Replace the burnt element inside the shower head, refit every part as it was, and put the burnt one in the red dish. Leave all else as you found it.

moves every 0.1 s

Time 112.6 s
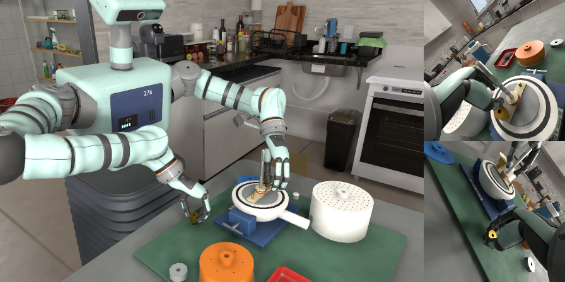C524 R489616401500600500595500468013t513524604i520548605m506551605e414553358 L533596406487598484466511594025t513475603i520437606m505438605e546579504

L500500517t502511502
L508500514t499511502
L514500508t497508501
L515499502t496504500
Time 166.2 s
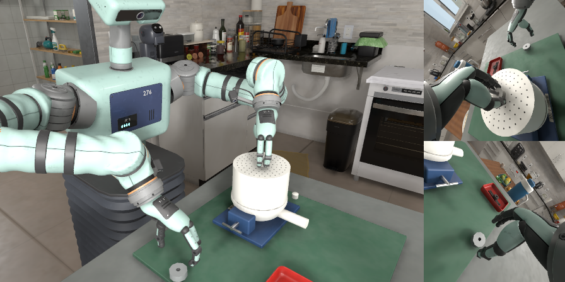C524 R483606361500600500584500446064t513501605i520578606m505578605e391546358 L528581407500600500501500600019t513478604i520446606m505446605e546568495

R500508501t500502500i500499500m500497500 L500500501500501500500t500491498i499506498m500503499
R499518500t500504500i500497500m500495500 Lt500497499i500502499m500501499
R499521500t500504500m500495500 Lt500501500i500499500m500499500
R500520501t500504500i500497500m500495500 L500499501t500501500i500498500m500499500
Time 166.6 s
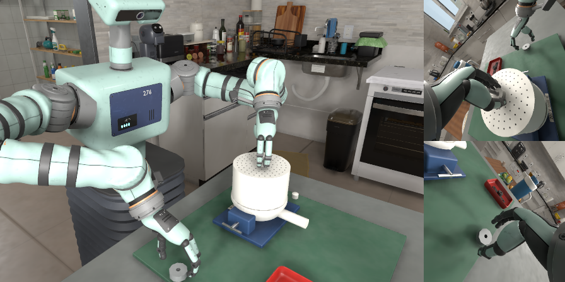C524 R483614361500600500584500446057t513504605i520575606m505573605e392549357 L528581407500600500502500600021t513479605i520446606m505445605e546569495

R500516501t500504500i500497500m500495500 L500498501500499500500t500501500i500497500m500498500
R500511501t500504500i500497500m500495500 L500497502t500502500i500497500m500497500
Rt500504500i500497500m500495500 Lt500505500i500493500m500494500
R499500502t500504500i500497500m500495500 Lt500506500i500492500m500493500
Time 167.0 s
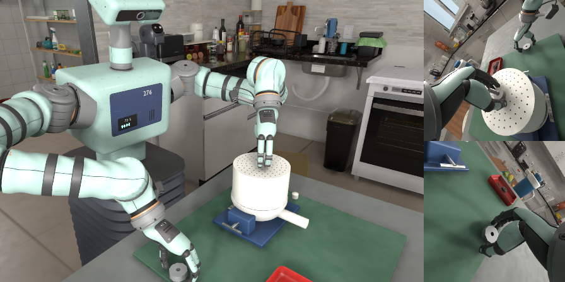C524 R483618361500600500584500446047t513509605i520571606m505567605e393552357 L528581407500600500501500600029t513483605i520440606m505441605e546568495

Rt500504500i500496500m500495500 Lt500503500i500495500
Rt500504500i500496500m500495500 L499498501
R500498501t500504500i500496500m500495500
Rt500504500i500495500m500495500
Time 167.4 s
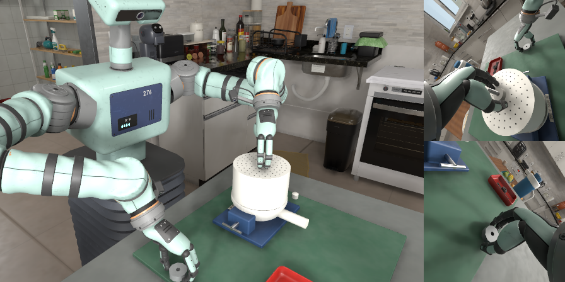C524 R483618361500600500584500446037t513513605i520567606m505561605e393552357 L528581407500600500501500600035t513485605i520437606m505437605e546568495

Rt500504500i500495500m500495500
Rt500504500i500494500m500495500
Rt500499500i500494500m500501500
Rt500499500i500494500m500501500
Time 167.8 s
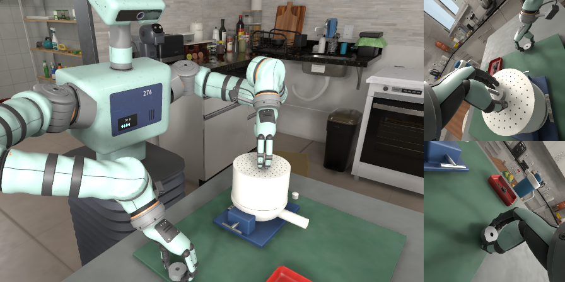C524 R483618361500600500584500446032t513515605i520560606m505558606e393552357 L528581407500600500501500600035t513485605i520437606m505437605e546568495

Ri500494500
Rt500504499i500498499m500498499
Rt500510499i500498499m500496499
R501498502t501509499m500497499
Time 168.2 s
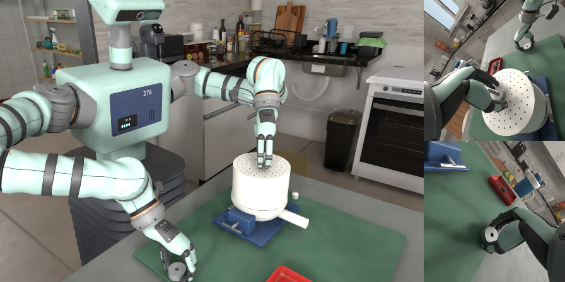C524 R483618361500600500584500446030t513516605i520558606m505558605e393552357 L528581407500600500501500600035t513485605i520437606m505437605e546568495

hold
Rt501508499i499496499m500497499
Rt501509499i499495499m500496499
hold
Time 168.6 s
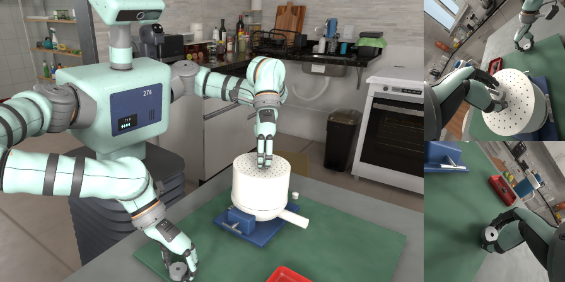C524 R483618361500600500584500446029t513516605i520558605m505558605e394552357 L528581407500600500501500600035t513485605i520437606m505437605e546568495

R499492501 L500493502t500505500i500495500m500495500
R499479501t500509498m500496499 L500482502
R500466502 L499473501m500496500
R500455501t500510498 L499468501m500498500
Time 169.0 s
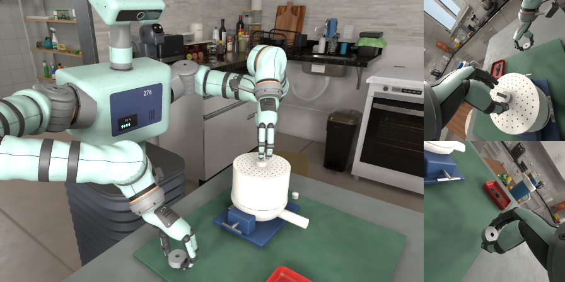C524 R483608361500600499584500446029t513516604i520558605m505558605e392548357 L528573407500600500501500600044t513489605i520432606m505432605e546563494

R499448501501500500500m500495498 L504472506500498500500
R499447502 L514484512500493500500
R502448504t501511498i499494498 L524495519499488500500
R505448506t501512497i499493498m500494498 L531503525499485500500
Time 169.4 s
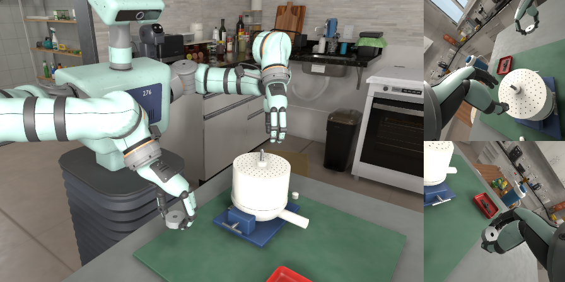C524 R483585361500600500584500446028t513516604i520558605m505557605e390539359 L535567413500600499488500599045t513489605i520432606m505431605e548557498

R511451512500499500500t501512498 L534508527500483500500
R519457521500497500500 L533509526500482500500e505506525
R525468527499494500500 L530513523500482500500
R530479532499491500500 L526519520501483500500
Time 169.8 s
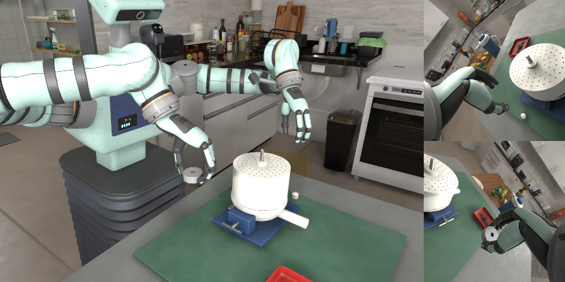C524 R493569371500600500588500452028t513516604i520558605m506557605e399532360 L550573423499600499461500592045t513489605i520432606m505431605e551560511

R533488536500490500500 L520529516501488500500
R534495537500491500500 L515540512500495499500
R534498538500491499500 L510547508
R534498538500491499500 L504550504500500500500
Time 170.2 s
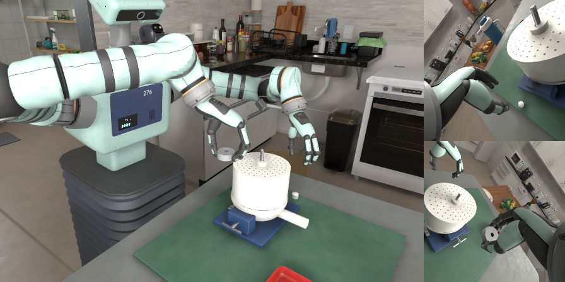C524 R509567387500600500594500466028t513516604i520558605m506557605e417530363 L556592428500600500454500589045t513489605i520432606m505431605e551569519

R534498537500491499500 L499544501
R534498537500491499500 L498532501
R532499536500492499500 L498519500
R529499532500493499500 L498507500
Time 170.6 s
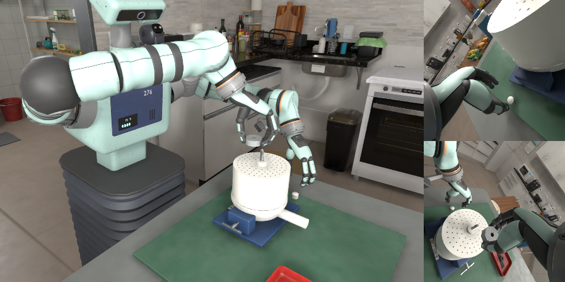C524 R524567403500600499598500478028t513516604i520558605m506557605e435529370 L556606428500600500454500589045t513489605i520432606m505431605e549578521

R520502523501494499500
R508508511
R501509502
R498505499
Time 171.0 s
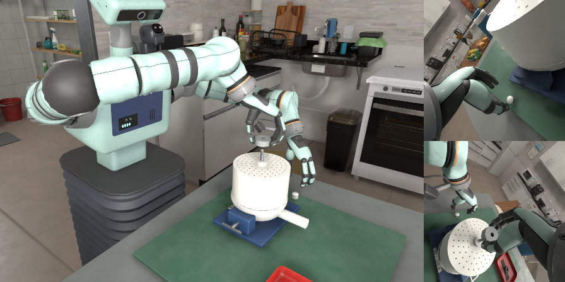C524 R528570408500600500598500482028t513516604i520558605m506557605e441531374 L556606428500600500454500589045t513489605i520432606m505431605e549578521

hold
hold
hold
hold
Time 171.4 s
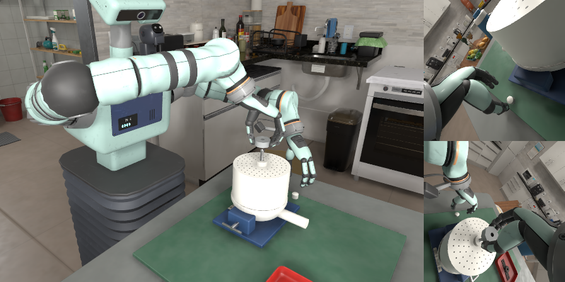C524 R528570408500600500598500482028t513516604i520558605m506557605e441531373 L556606428500600500454500589045t513489605i520432606m505431605e549578521

hold
R497498499 L498499499
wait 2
L499498500
R499499500
